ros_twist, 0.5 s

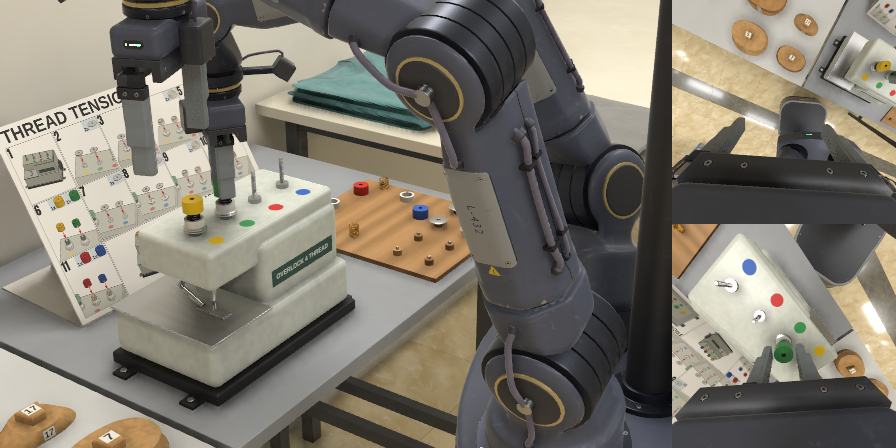R 515 -96 239, 0 0 -100, -56 83 0, 33. L 424 223 430, 0 0 -100, 0 -100 0, 110. Base. Camera -12 1118 808, 27 -86 -43, -96 -28 -3

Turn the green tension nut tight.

right_twist: {linear: {x: 0.000, y: -0.001, z: 0.000}, angular: {x: 0.00, y: 0.00, z: 2.01}}
right_gripper: {position: 0.033}
left_twist: {linear: {x: 0.000, y: 0.000, z: 0.000}, angular: {x: 0.00, y: 0.00, z: 0.00}}
left_gripper: {position: 0.110}
cmd_vel: {linear: {x: 0.000, y: 0.000}, angular: {z: 0.000}}
